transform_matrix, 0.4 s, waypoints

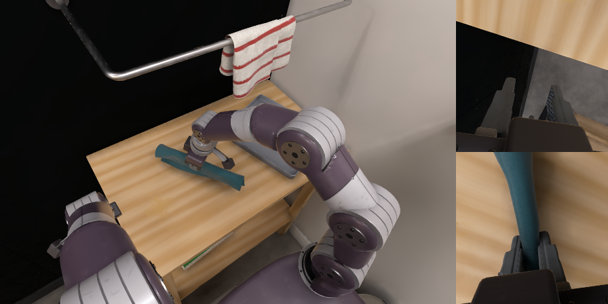R 505 -97 76, 25 1 -97, 52 -85 12, 19. L 463 201 101, 38 1 -92, -92 -2 -38, 40. Base. Camera 92 150 785, 45 -40 -80, -58 -81 8
right matrix: 0.817 0.520 0.247 0.505 0.534 -0.845 0.014 -0.097 0.216 0.121 -0.969 0.076; gripper: 0.019
left matrix: 0.024 -0.924 0.383 0.463 -1.000 -0.023 0.008 0.201 0.001 -0.383 -0.924 0.101; gripper: 0.040
base: 0.000 0.000 0.000

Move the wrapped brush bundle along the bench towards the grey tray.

right matrix: 0.963 0.057 0.265 0.511 0.103 -0.981 -0.163 -0.175 0.251 0.185 -0.950 0.063; gripper: 0.010
